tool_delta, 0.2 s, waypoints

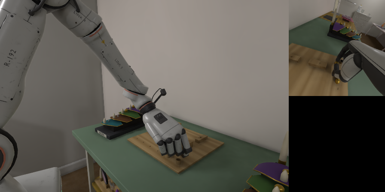R 122 355 570, 28 95 12, 51 -5 -86, 1, tips 24 50 154, 26 82 157, 9 62 91, -14 58 81, -31 58 74. Camera 379, 0 22 98, 100 1 0

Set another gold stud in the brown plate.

R505487471501500497499t501510496i502490495m500501499r500502500l501500500
